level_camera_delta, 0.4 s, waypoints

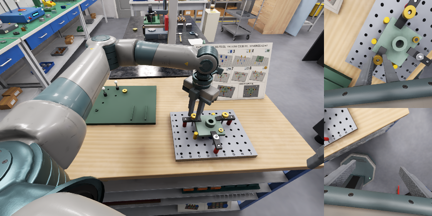R 428 352 126, 0 100 0, 86 0 -51, 128. L 139 483 435, 0 100 0, 68 0 -73, 27. Base. Head 31 45. Camera 576, 0 71 71, 100 0 0

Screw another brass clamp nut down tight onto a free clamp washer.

R500500500500500500500 L500500501500500500515 B500500500
